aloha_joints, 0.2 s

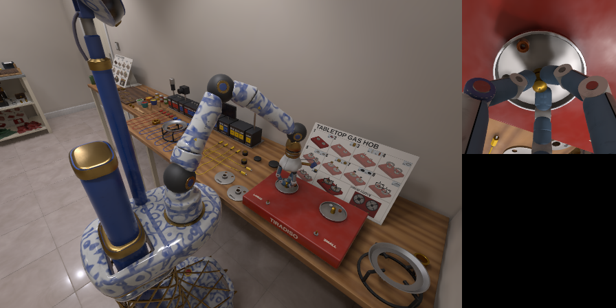R joints -17 34 -48 105 31 55 129, 486 -149 84, 1 0 -100, -99 -12 -1, 9, tips 0 -12 146, 14 2 147, -7 10 146. Torso joints 529. Base. Camera -168 -584 731, 51 66 -56, 79 -61 1
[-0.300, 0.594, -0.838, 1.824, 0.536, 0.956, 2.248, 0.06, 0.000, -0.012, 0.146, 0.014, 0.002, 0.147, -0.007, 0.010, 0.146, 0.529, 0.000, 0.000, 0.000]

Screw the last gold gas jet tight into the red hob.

[-0.315, 0.603, -0.862, 1.823, 0.552, 0.964, 2.339, 0.00, 0.000, 0.003, 0.138, -0.010, -0.005, 0.133, 0.006, -0.009, 0.134, 0.529, 0.000, 0.000, 0.000]
